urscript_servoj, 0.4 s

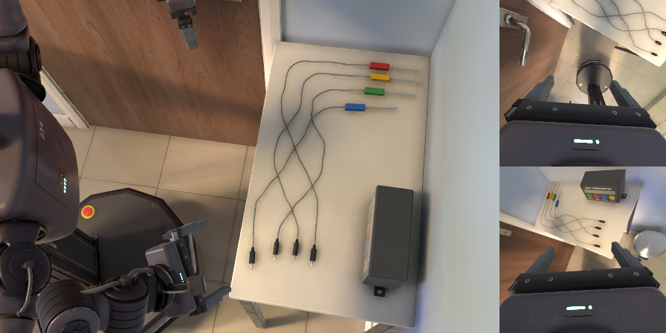R joints 42 98 4 132 -74 26 -35, 414 -259 313, 57 37 -73, 13 -92 -37, 110. L joints 166 17 -145 90 -84 68 130, 447 205 368, 0 0 -100, 0 -100 0, 110. Torso joints 621. Base. Camera 507 -471 1220, 0 37 -93, 98 -18 -7
servoj([0.7290, 1.7019, 0.0611, 2.3125, -1.2903, 0.4570, -0.6186]) # right
rq_move(0) # right
servoj([2.8889, 0.2929, -2.5231, 1.5696, -1.4617, 1.1855, 2.2606]) # left
rq_move(0) # left
set_torso([0.621])
set_base([0.000, 0.000, 0.0000])

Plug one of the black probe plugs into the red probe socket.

servoj([0.7341, 1.6999, 0.0592, 2.3126, -1.2937, 0.4576, -0.6191]) # right
servoj([2.8914, 0.2922, -2.5245, 1.5699, -1.4637, 1.1872, 2.2575]) # left
set_base([0.014, -0.043, -0.1729])
